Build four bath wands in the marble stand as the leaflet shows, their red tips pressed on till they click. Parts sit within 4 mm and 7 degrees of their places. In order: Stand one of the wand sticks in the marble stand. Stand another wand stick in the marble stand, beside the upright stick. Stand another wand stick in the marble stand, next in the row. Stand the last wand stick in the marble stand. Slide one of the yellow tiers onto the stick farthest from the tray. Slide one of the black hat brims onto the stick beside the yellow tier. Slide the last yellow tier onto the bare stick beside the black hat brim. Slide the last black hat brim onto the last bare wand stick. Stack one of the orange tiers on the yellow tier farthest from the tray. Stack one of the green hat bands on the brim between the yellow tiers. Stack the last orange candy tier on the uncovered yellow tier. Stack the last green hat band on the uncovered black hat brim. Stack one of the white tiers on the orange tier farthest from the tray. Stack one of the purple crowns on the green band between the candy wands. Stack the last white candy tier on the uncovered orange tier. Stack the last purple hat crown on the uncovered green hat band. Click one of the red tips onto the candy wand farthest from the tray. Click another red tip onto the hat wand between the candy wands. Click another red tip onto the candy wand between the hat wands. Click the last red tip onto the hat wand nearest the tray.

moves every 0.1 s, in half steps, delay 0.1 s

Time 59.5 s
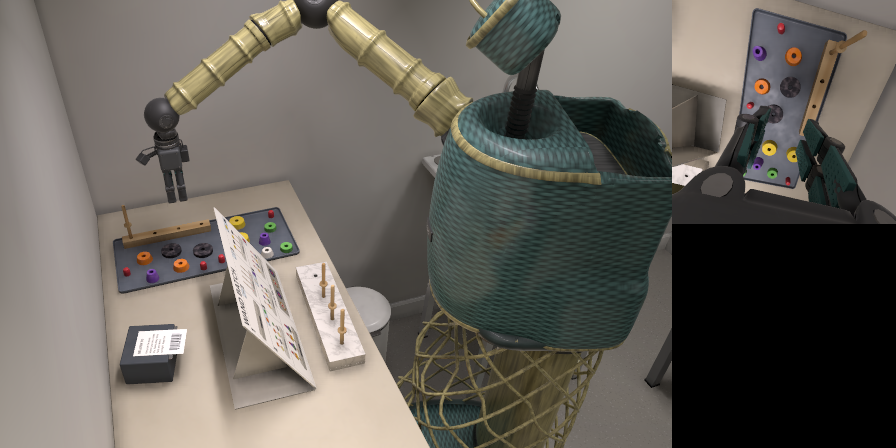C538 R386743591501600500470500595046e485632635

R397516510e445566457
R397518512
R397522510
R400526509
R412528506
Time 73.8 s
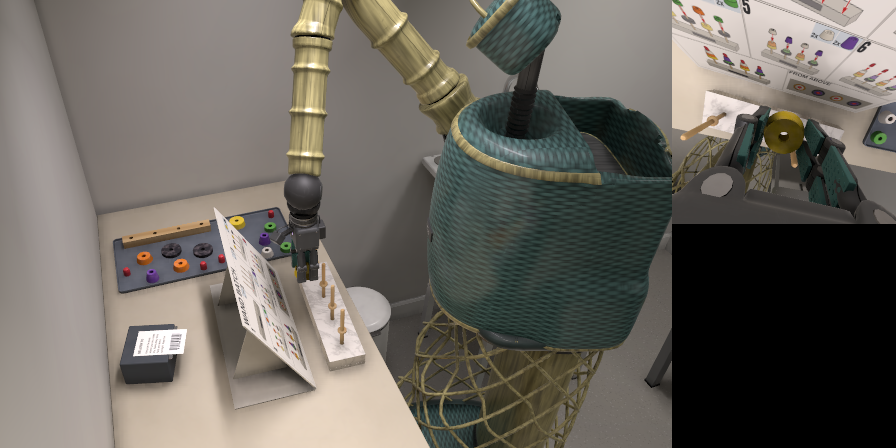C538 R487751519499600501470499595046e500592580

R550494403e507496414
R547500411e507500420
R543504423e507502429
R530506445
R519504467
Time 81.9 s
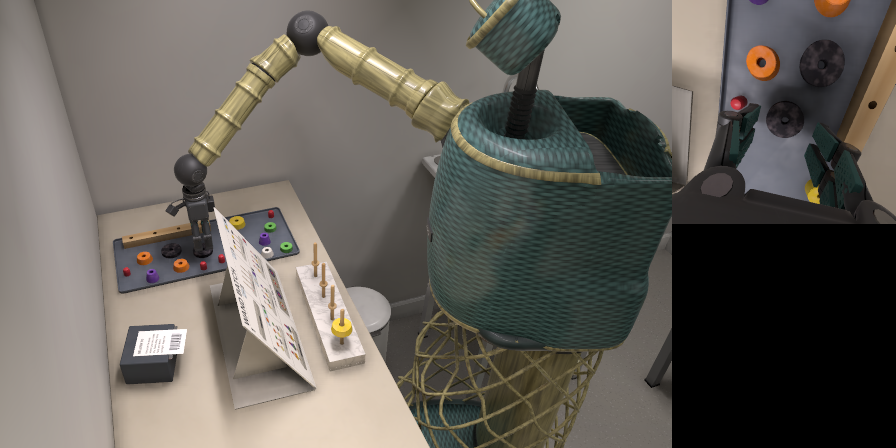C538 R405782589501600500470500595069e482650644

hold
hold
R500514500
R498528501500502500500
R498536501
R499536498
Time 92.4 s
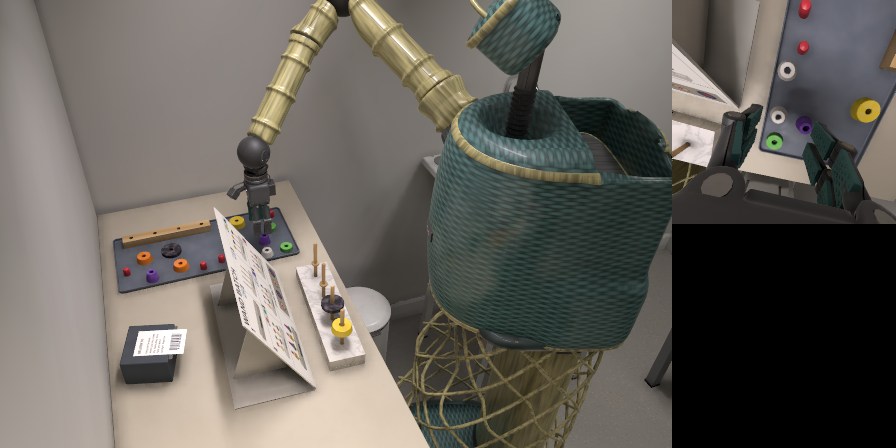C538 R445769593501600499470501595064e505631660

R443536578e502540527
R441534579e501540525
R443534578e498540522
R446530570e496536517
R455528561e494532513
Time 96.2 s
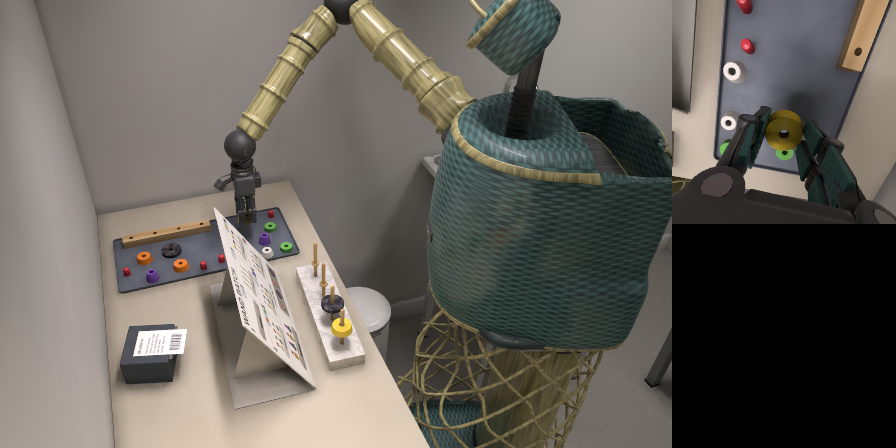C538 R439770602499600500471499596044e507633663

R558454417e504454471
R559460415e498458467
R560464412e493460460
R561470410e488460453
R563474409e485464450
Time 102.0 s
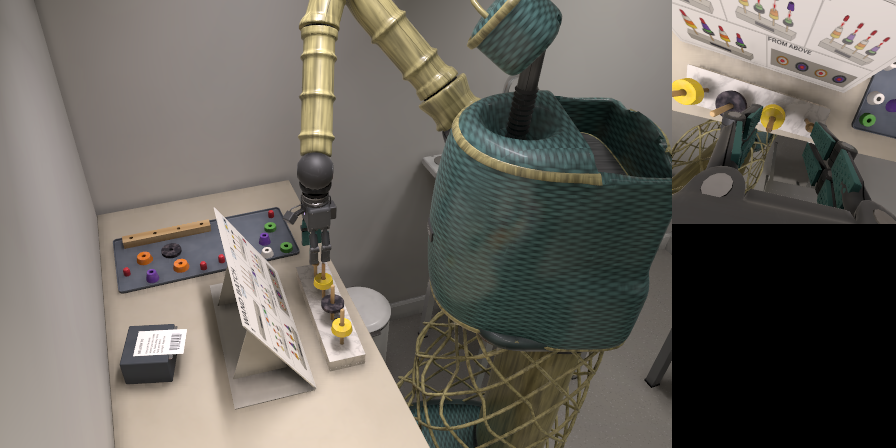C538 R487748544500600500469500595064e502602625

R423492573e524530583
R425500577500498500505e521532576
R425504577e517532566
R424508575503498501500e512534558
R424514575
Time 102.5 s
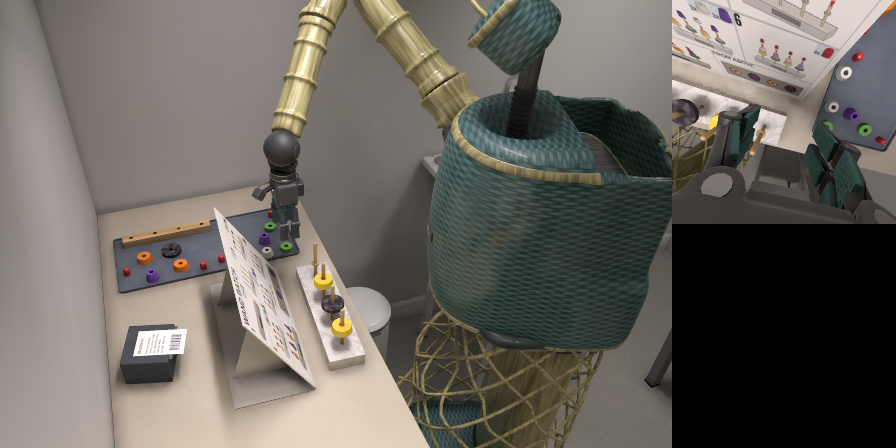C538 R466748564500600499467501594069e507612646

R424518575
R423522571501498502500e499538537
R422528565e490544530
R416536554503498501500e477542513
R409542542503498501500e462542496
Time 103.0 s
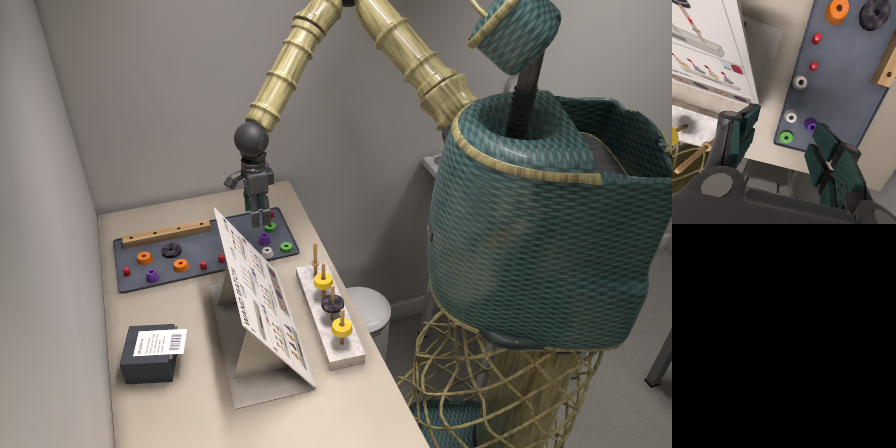C538 R444754583500600499466501594069e506623655

R405544526e453544484
R404544514501498502500e447544475
R402542508e445546470
R402542506501498502500e445548468
R402544502e446552465
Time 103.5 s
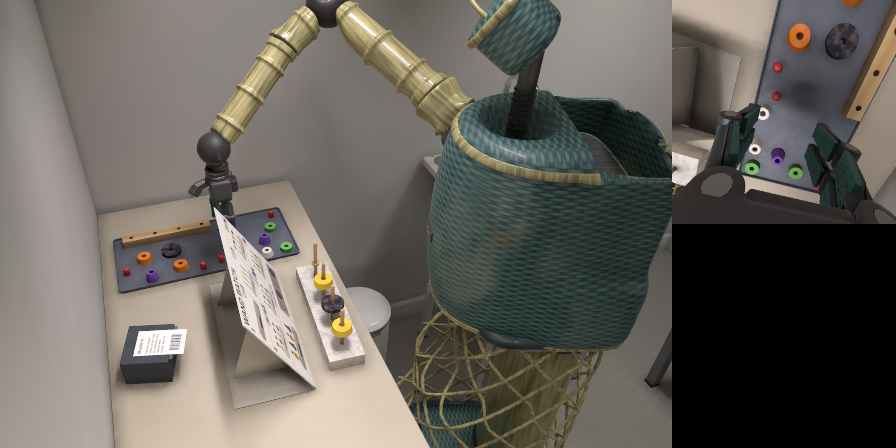C538 R418766587501600500464501593069e492636649

R402544502501498504500e447556463
R402542502e448558460
R401542500501498502500e449560458
R409540499e454560460
R420536499
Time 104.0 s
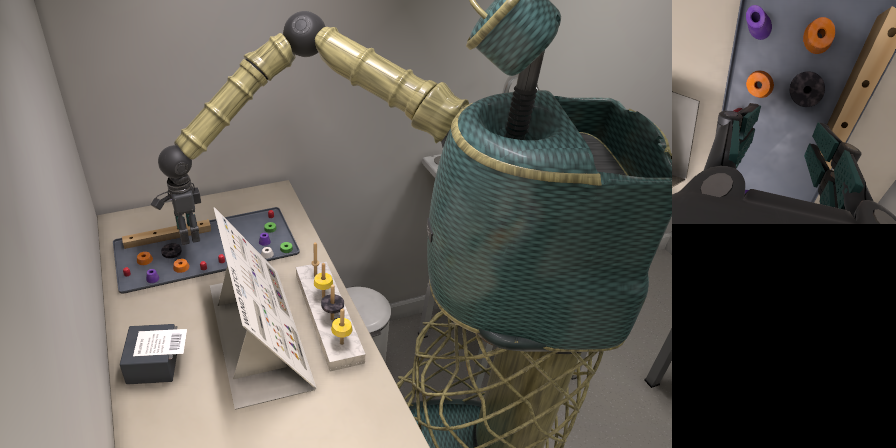C538 R391777588501600500462501593069e478653638

R438528501
R461518498
R480510497
hold
hold
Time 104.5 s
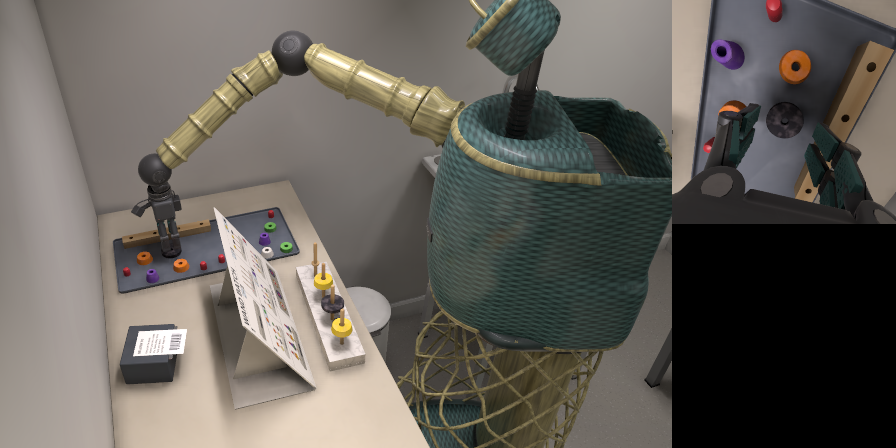C538 R381782588501600500462500593069e473660633

R500500500
hold
R500508500
R500522500
R500534500
R497538499e496526500
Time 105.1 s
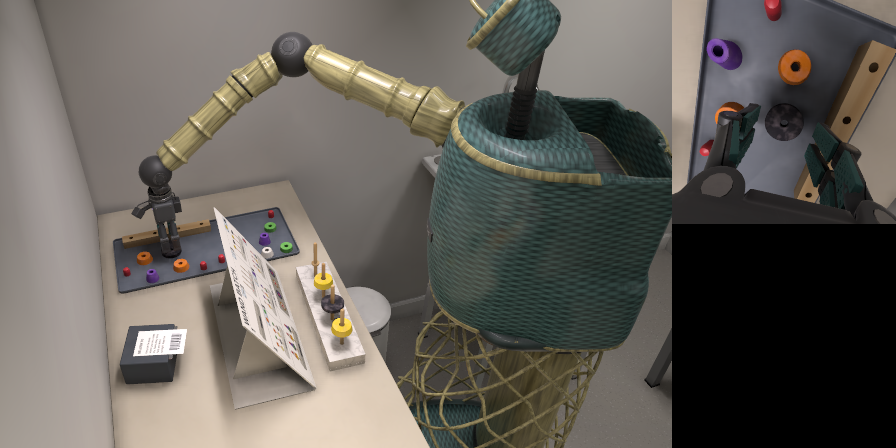C538 R381785588500600500462500593069e472662632

R499532498
R502522499
R501508497
R501502497
hold
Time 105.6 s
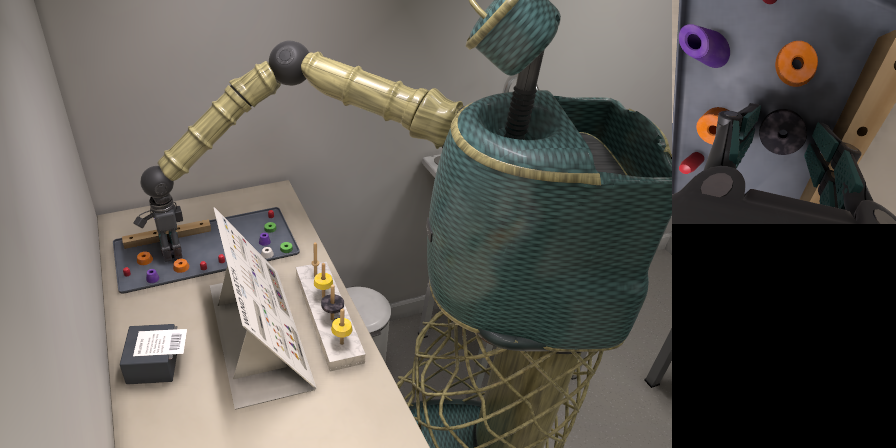C538 R381792588500600500462500593069e471666631

R500500500500498500473
hold
hold
hold
hold
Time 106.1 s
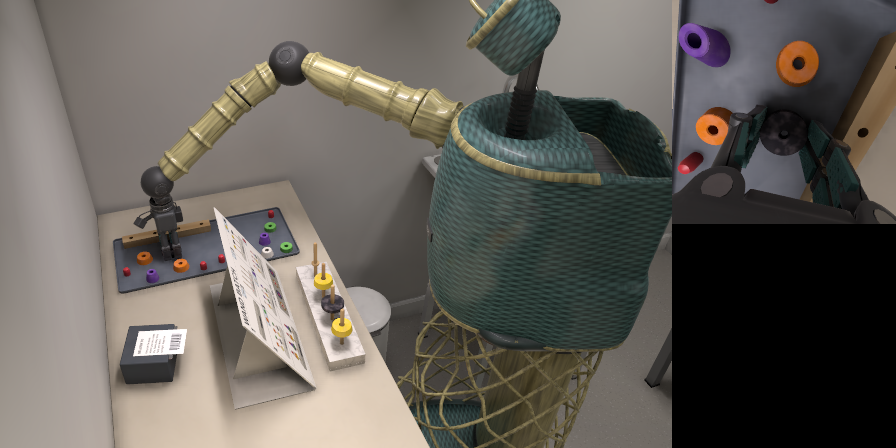C538 R381792588500600500462500592054e471666631

hold
R502482499
R504466499
R515462500
R533464502500502500500
R558456505e534448538
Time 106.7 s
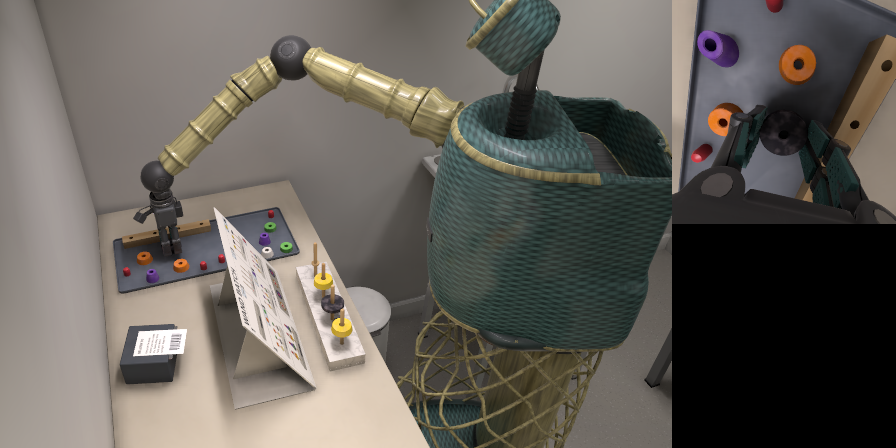C538 R384786588500600500462500592054e474659634

R578446506500502500500e545438549
R588442506e551434549
R591444503499502498500e552436544
R592448500e553442542
R592450499501502497500e553444537
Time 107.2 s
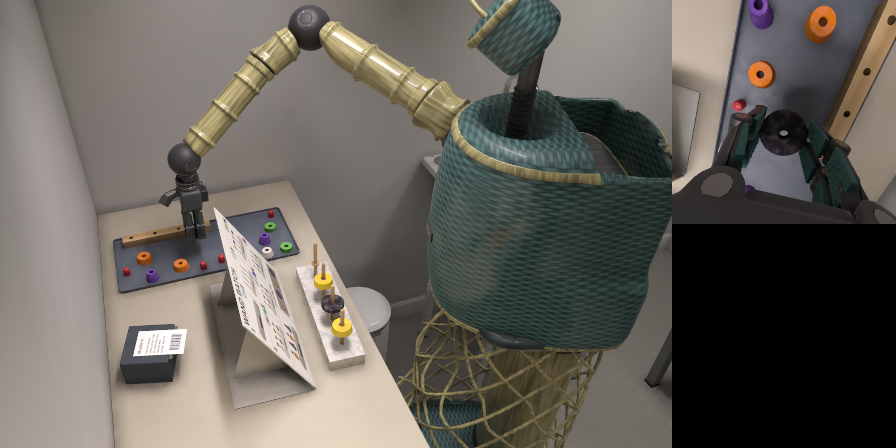C538 R406771590499600500464500593054e488641647

R595454495e554448533
R596456488499502498500e552450529
R597466479e545454521
R597472473501502497500e539458513
R599478468501504497500e534462506
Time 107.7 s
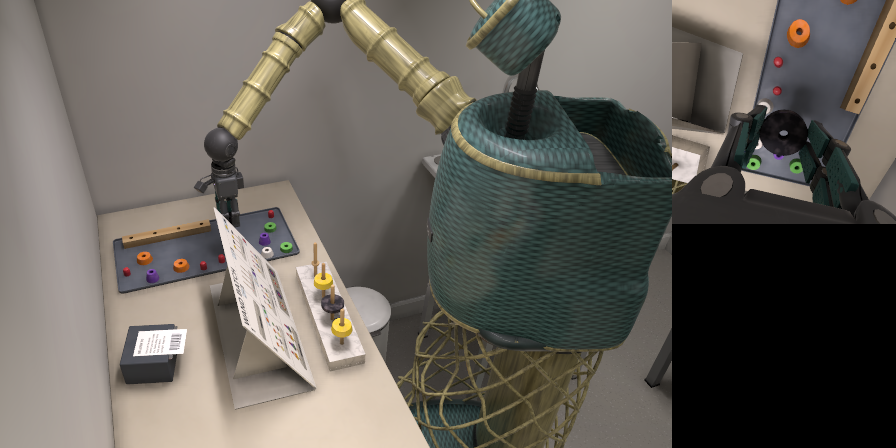C538 R432760587499600500465500594054e501628654

R598480464e530462501
R595480457499502498500e523462493
R591480447499502498500e515462483
R584482439501502497500e504464471
R578482431499502498500e497464460
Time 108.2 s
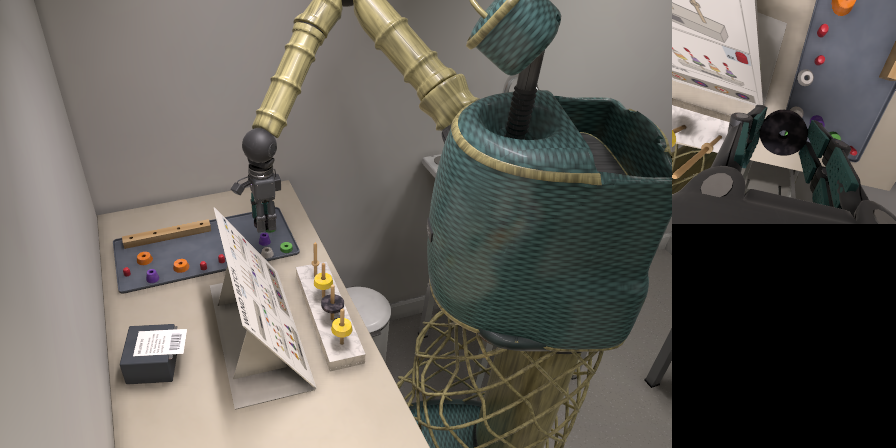C538 R458755575499600500468500595054e507617650

R577484427499502498500e492464452
R573486429e488468447
R566492433499502498500e486474448
R557496443e486478452
R540500461e489486466
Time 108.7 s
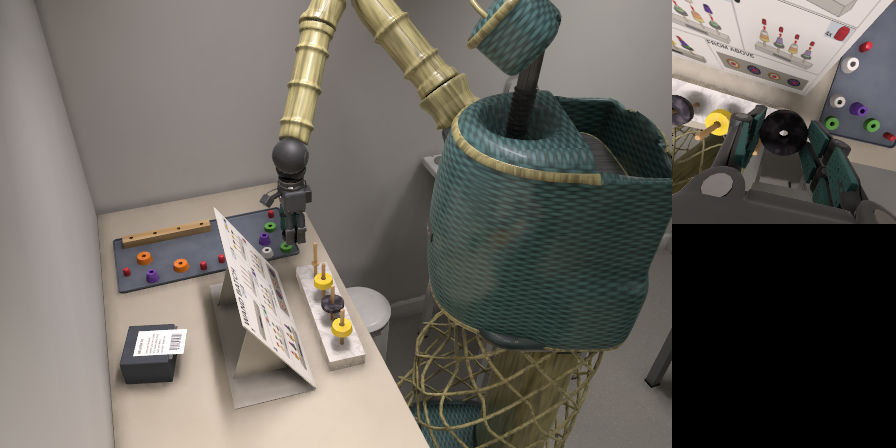C538 R478752557500600501470499595054e504607636

R525502477e492494480
R513502490e495500493
Re497500499
hold
hold
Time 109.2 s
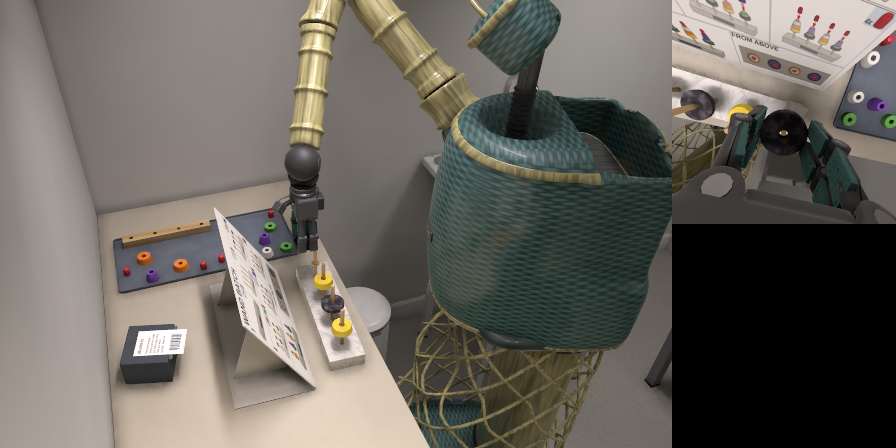C538 R483752553500600500470500595054e503606633

R513502506
R525502514
R529502519
R529504519e512500515
R517510511e503504507
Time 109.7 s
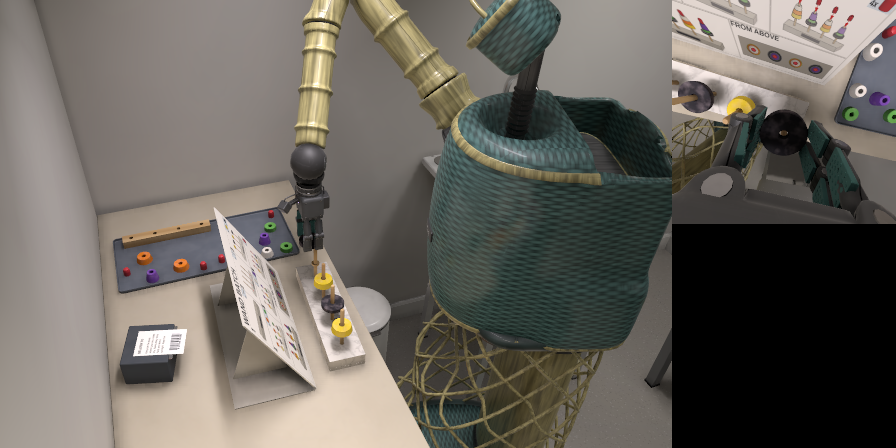C538 R488753556500600500470500595054e505605635

R506516504e492506497
R500518500e486508492
R499522498e481510490
R502536499e471516481
R500552500e460526475
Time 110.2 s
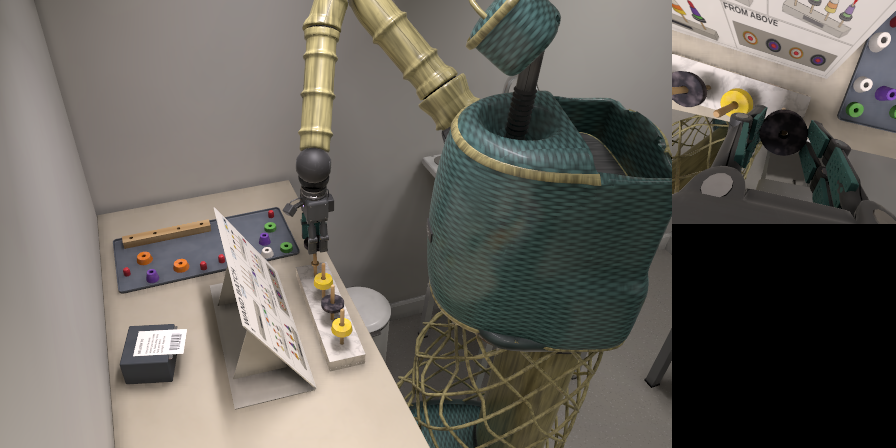C538 R489758557500600500470500595054e501609632

R500558500e456532474
R500554500e460534479
R502538499e471526486
R502522499
R500510500
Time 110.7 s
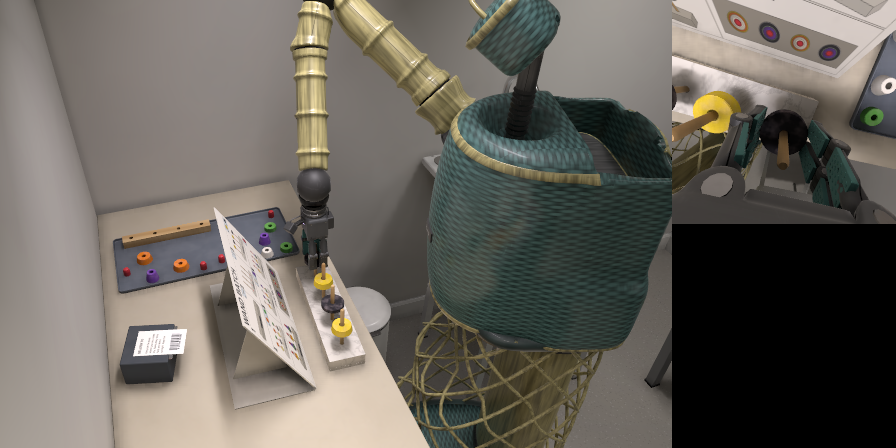C538 R489771557500600500470500595054e491616627

hold
hold
R500502500500502500515
hold
hold
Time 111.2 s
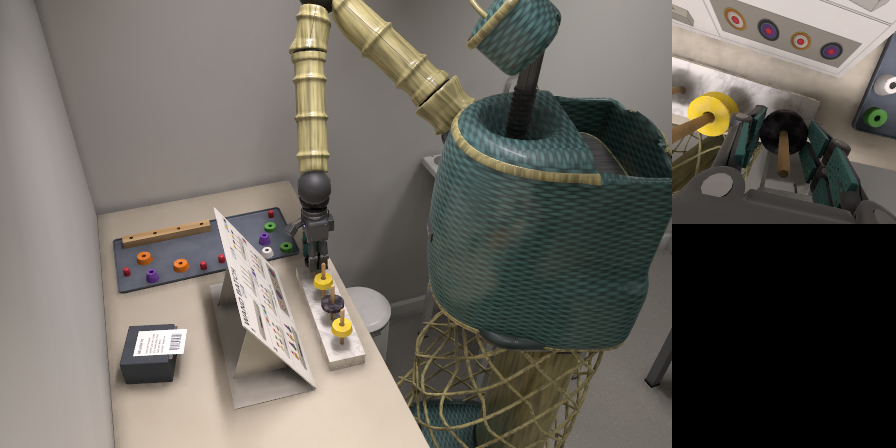C538 R489772557500600500471500596066e491617627

hold
R499486498
R497466497
R476450494
R447442491e533476524
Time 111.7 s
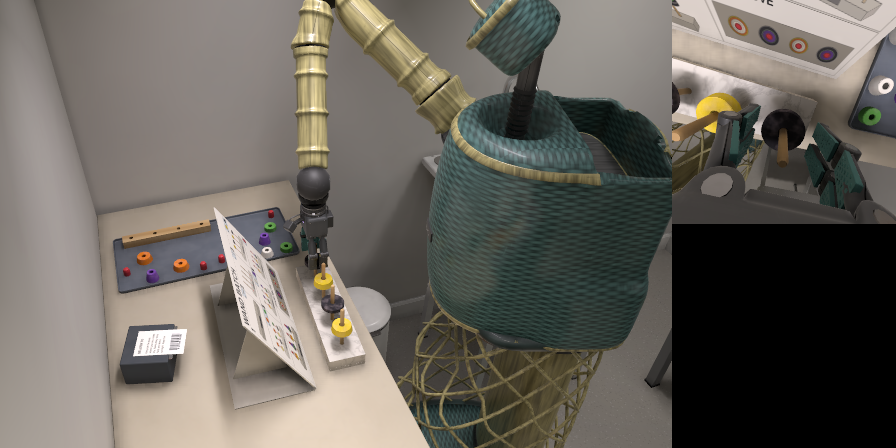C538 R487766557500600500471500596070e495612628

R423446502e531492540
R414460527e527506552
R417476552e526516561
R426488568e525524563
R428498575501500502488e524528561
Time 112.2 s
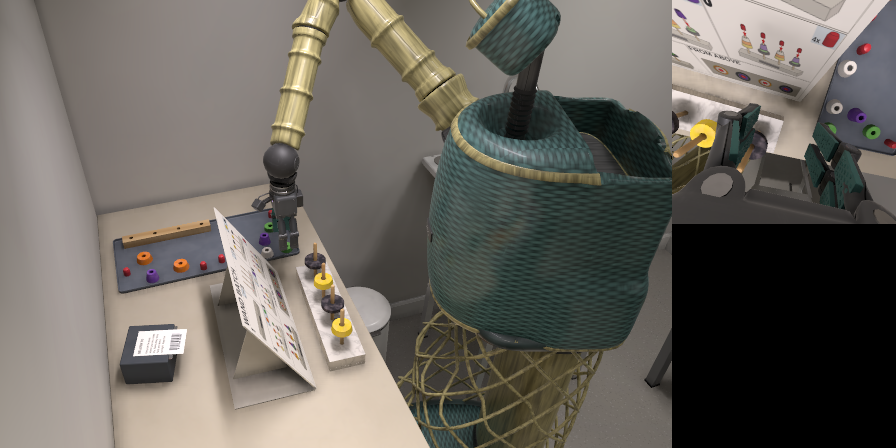C538 R465756566500600500470500596069e503614643

R429506577e519530555
R426514570e505534541
R417520558e490536523
R410528539e470540501
R405534516e454540481
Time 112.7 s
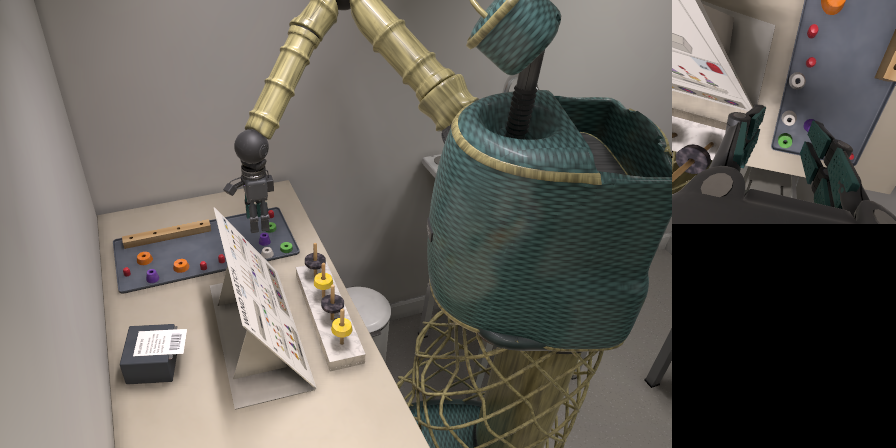C538 R443761583500600499470501596058e503625653

R403536495e443540464
R405538481e438542456
R406540474e438542451
R405540471e439546449
R406540468e441552448
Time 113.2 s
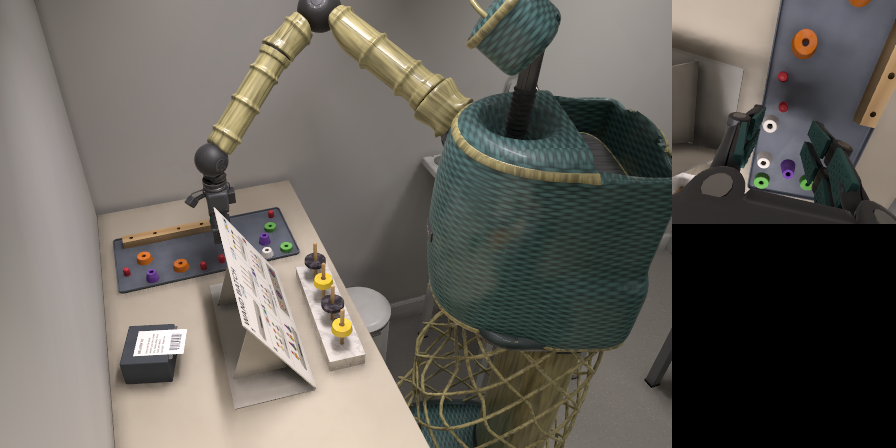C538 R417771579501600500471500596058e486637642

R407542470e444556449
R413538470e450552449
R424534472e458548454
R441526476e468540463
R461516483
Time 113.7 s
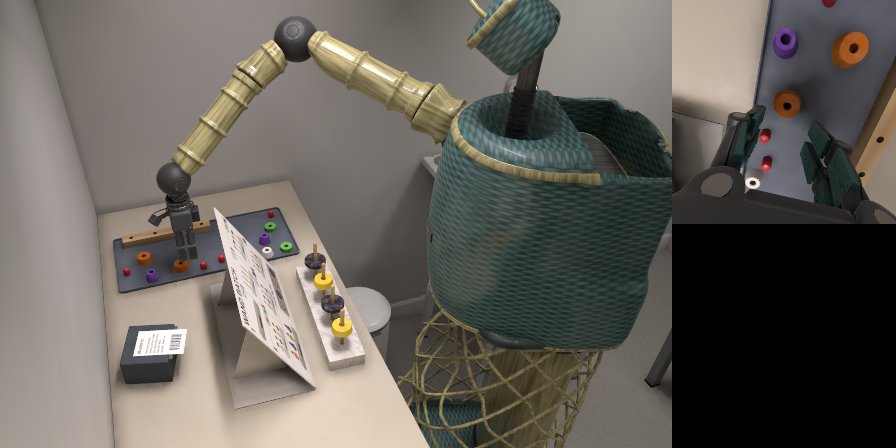C538 R395781573501600500470500596058e474652629

R479510489
hold
hold
hold
R499512498
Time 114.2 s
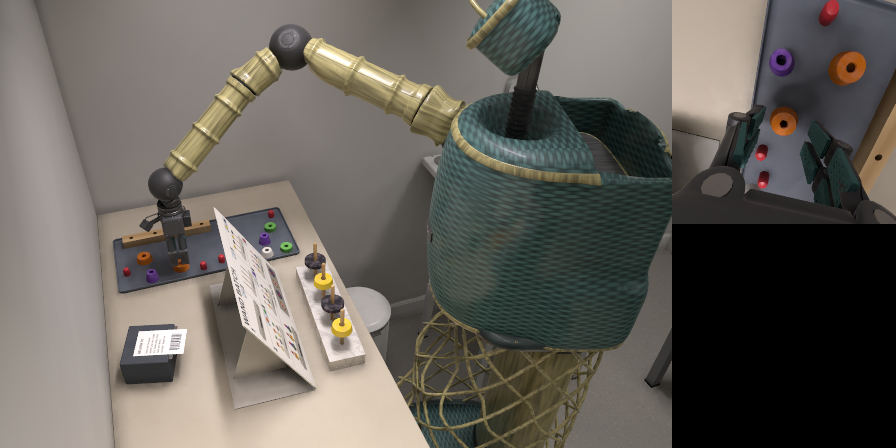C538 R392782571500600500470500596058e472653627

R499526498
R499536498
R499536498
R502528499
R502516499e496514501
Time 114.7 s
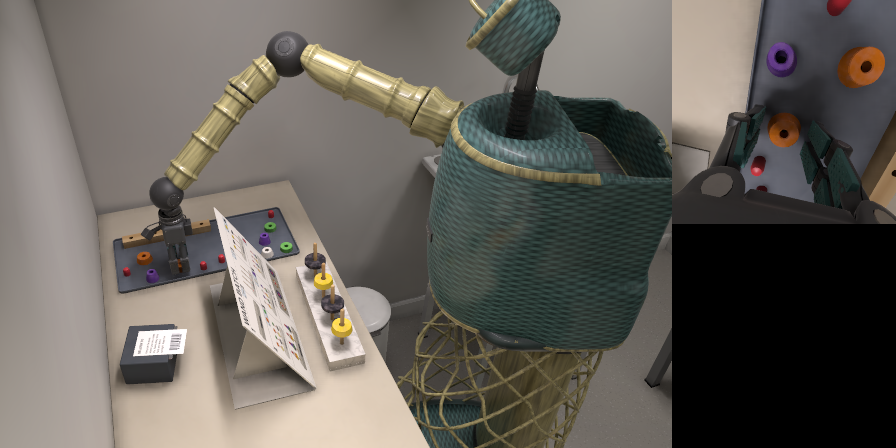C538 R392790571500600500470500596058e470658625

R501508497
hold
R500500500
R500498500500500500472
hold
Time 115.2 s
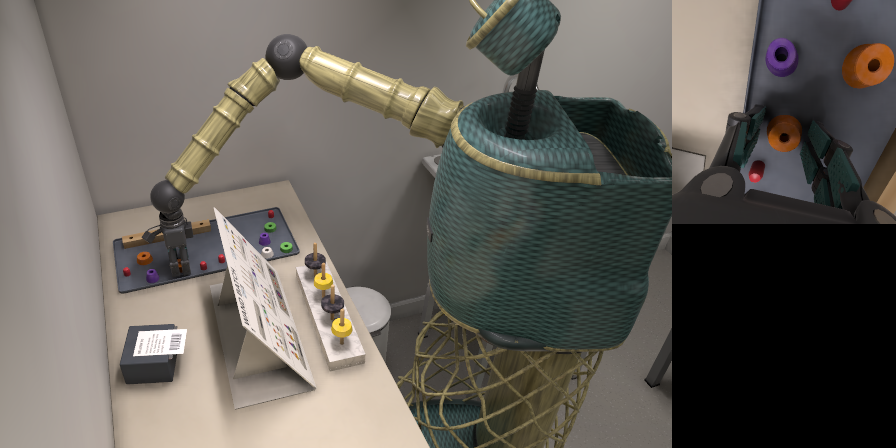C538 R392792571500600500470500595057e470659625

hold
hold
hold
hold
R502486499
R503470501
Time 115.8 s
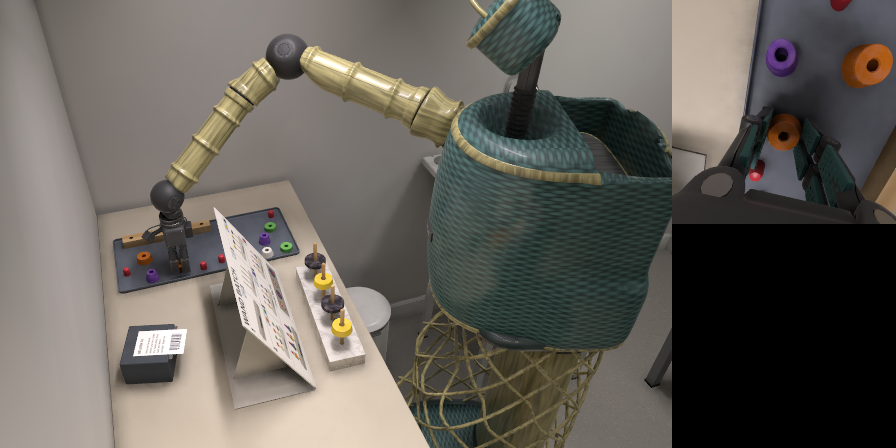C538 R392791571500600500470500596039e470658625

R515460505
R531458509
R553450516e534450538
R571440522e546442551
R580436524e553438552
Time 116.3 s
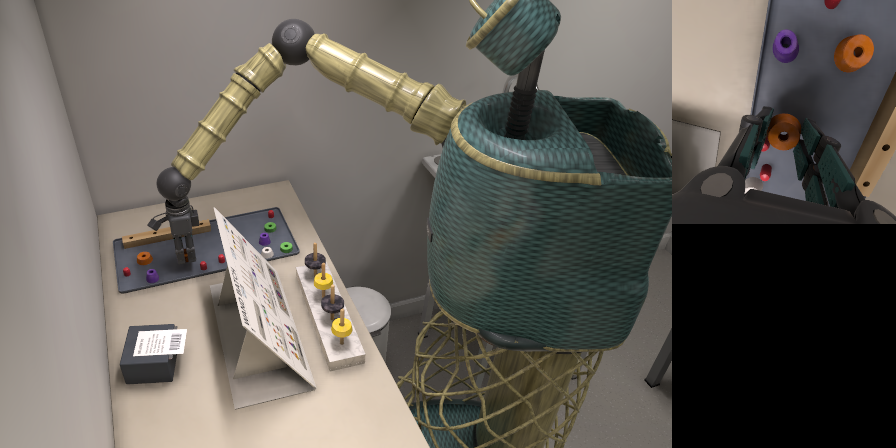C538 R401779574499600500471500596039e478645634

R585438525e556438549
R585440520e559440548
R585440519e561444545
R588442515e562448542
R592444509e563450540
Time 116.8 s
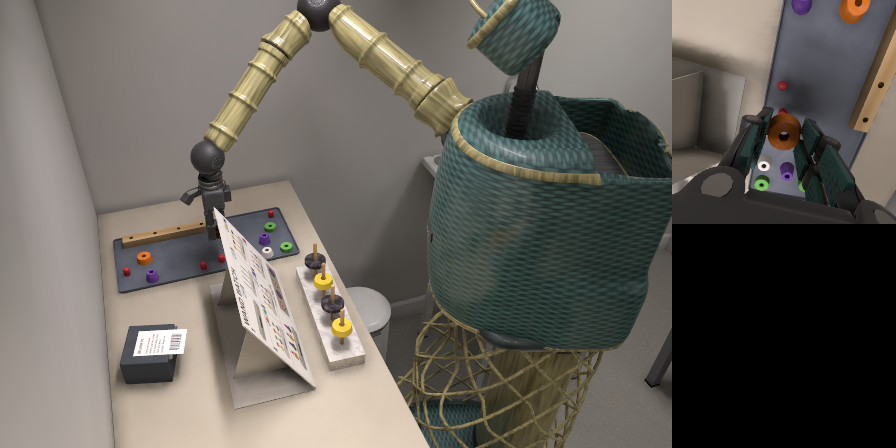C538 R424763580499600500470500596039e495629647

R594450500e557454531
R594458487e551456521
R592470466e535460501
R587482447e514464482
R577492429e495464459
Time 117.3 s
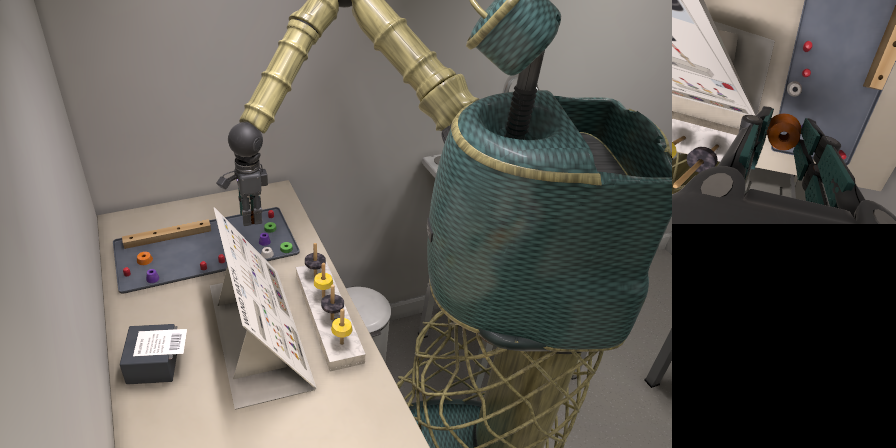C538 R449752577499600500471500596039e506617650

R569500417e478470444
R561502410e472474434
R556500407e470476428
R554498408e472476423
R553496406e472476418
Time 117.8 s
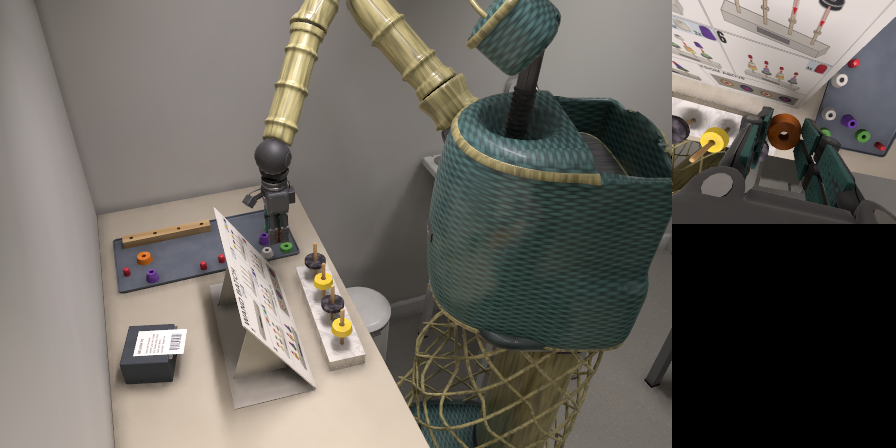C538 R467751554499600501471499596039e500608631

R552496402e473478414
R552496402e476480411
R553496404e480482409
R553496404e483484406
R553498406e484486405
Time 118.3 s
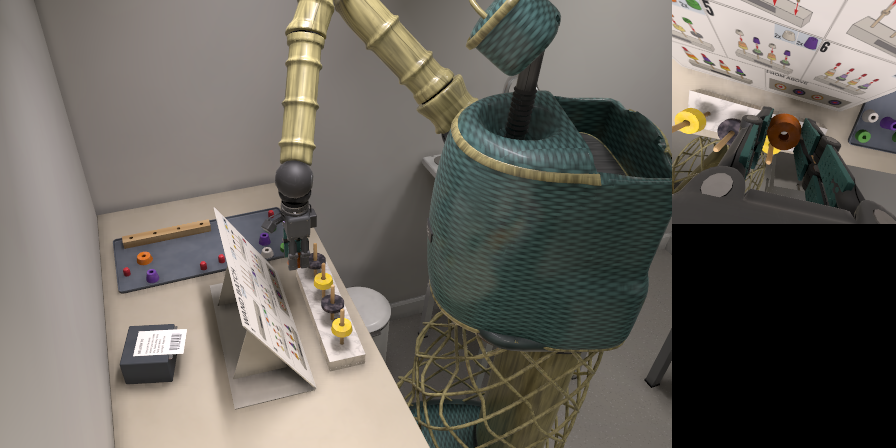C538 R482750528499600501471499596039e494602604

R555500405e487490402
R555502405e491492400
R554504408e496494401
R552504418e499498408
R545506429e500500423
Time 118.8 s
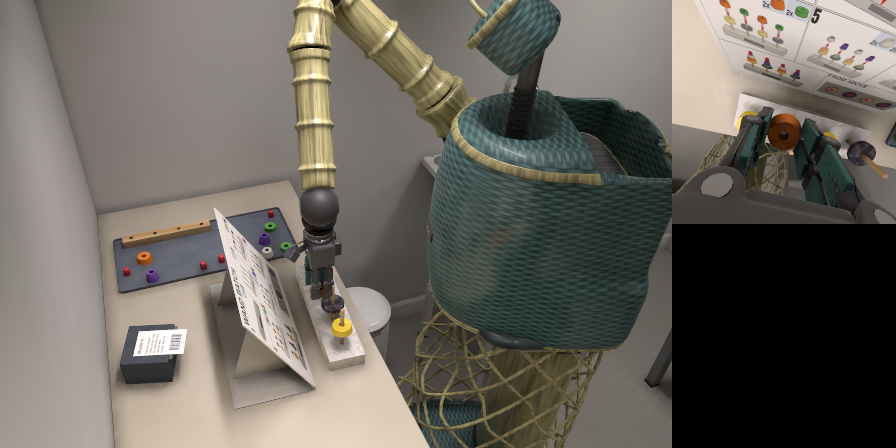C538 R496751504499600501471499596039e493599577

R532506449
R518504469
R508502486
R502500495
hold
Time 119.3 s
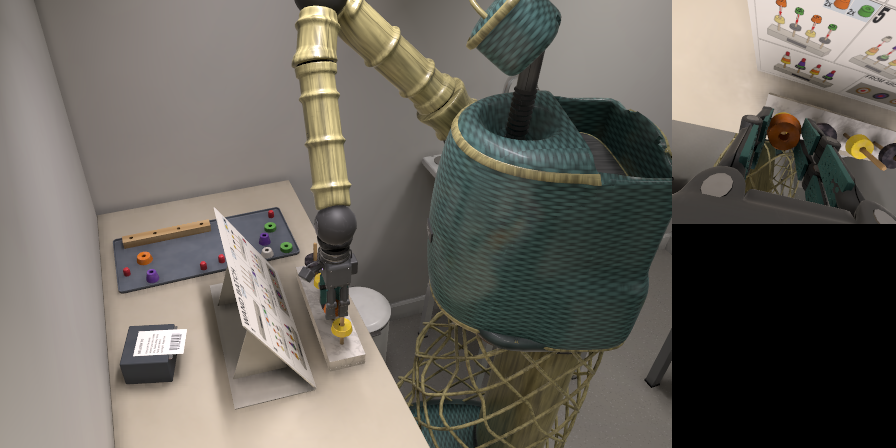C538 R503752494500600500471500596039e493599568

hold
R514502508
R525504514
R525504514
R520508512
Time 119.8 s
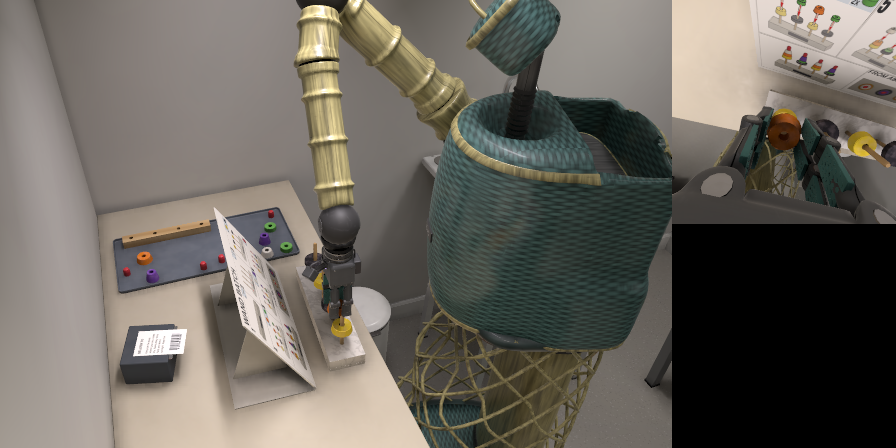C538 R506752496499600500471500596039e495597566

R509514507e495506493
R501518502e490510491
R500524500
R502532499
R502542499
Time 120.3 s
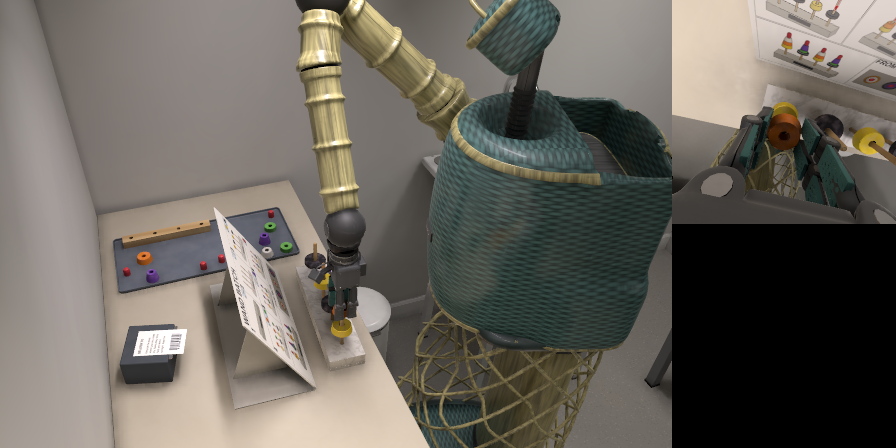C538 R508757497500600500471500596039e494600561

R500548500e490520452
R499538498e490520463
R498524501e497512475
R501510502e501504487
R502502499e500500496
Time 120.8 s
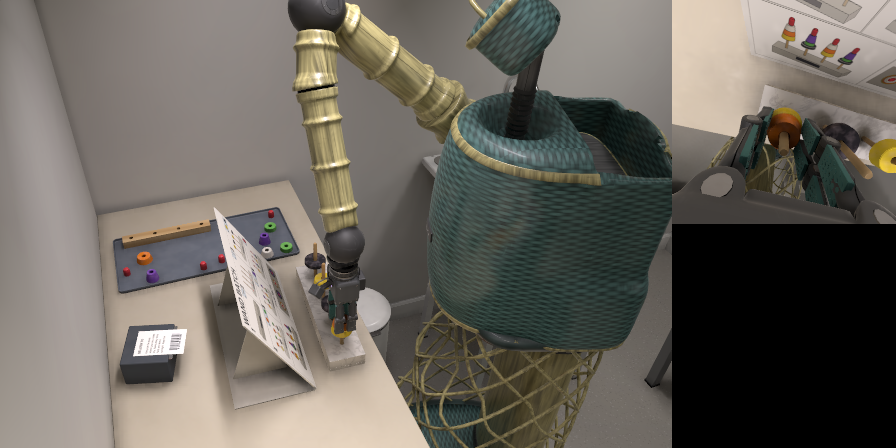C538 R508767497500600500471499596039e492603552

Re501500497
hold
hold
R500500500
hold
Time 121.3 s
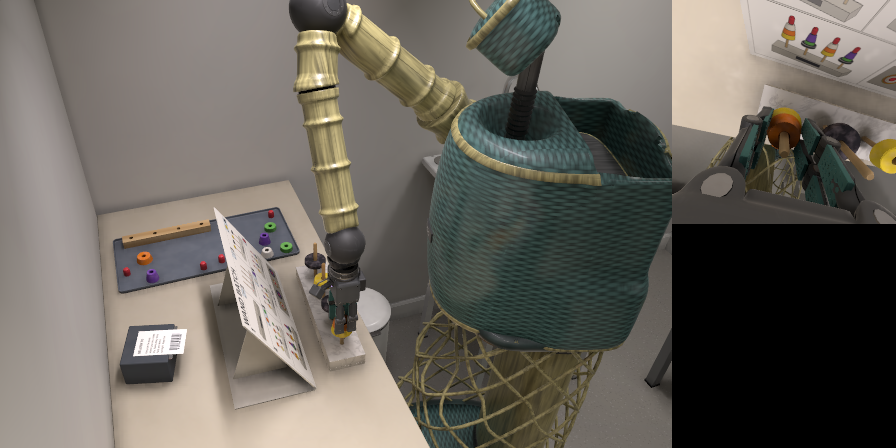C538 R508767497500600500471500596039e492603552

hold
hold
R500500500500500500519
hold
hold
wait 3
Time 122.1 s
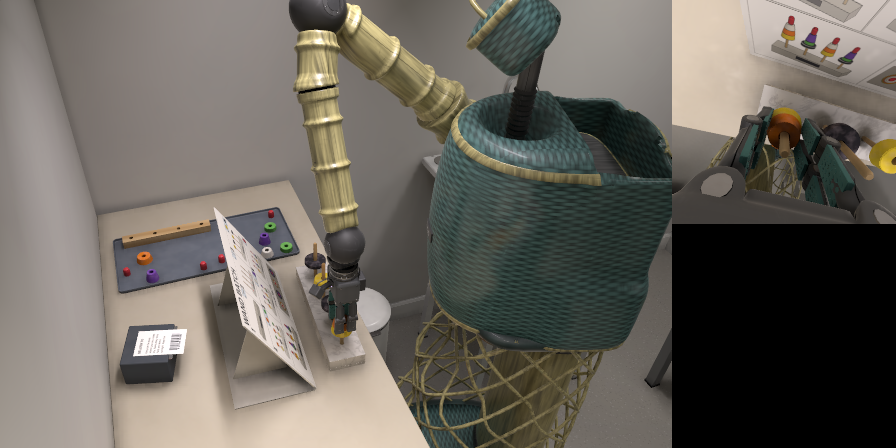C538 R508767497500600500471500596047e492603552

hold
hold
R502498499
R502484499
R500462500
R499434509e510472575
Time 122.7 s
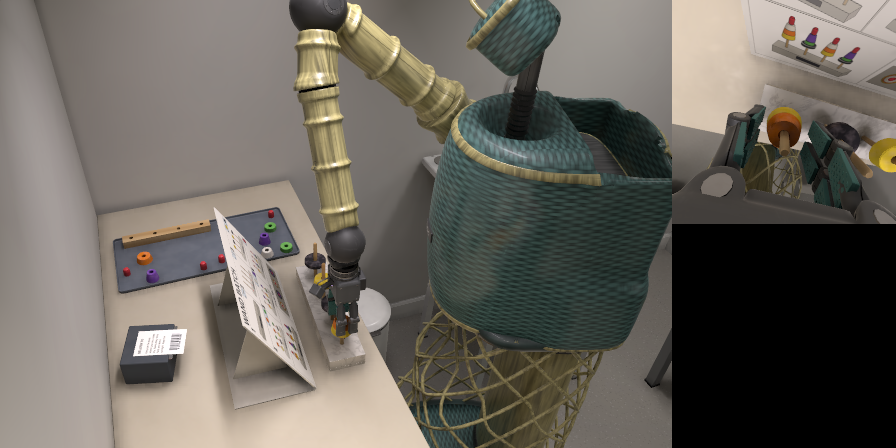C538 R508764497500600500471500596058e493601556

R497414520500502500500e517466605
R491422544e520466617
R484442569499502498500e519478619
R468468583499504498500e514490617
R457488592502504499500e510504612
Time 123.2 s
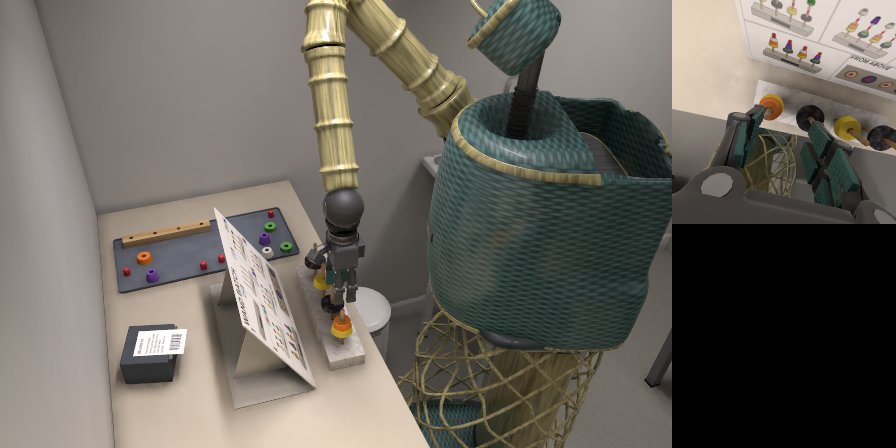C538 R505746508500600499472501596058e498594587

R448500593502504499500e508512604
R446508592502504499492e508516598
R445512590503504501500e508520591
R444516588503504501500e510522586
R444518588501504502500e510524582
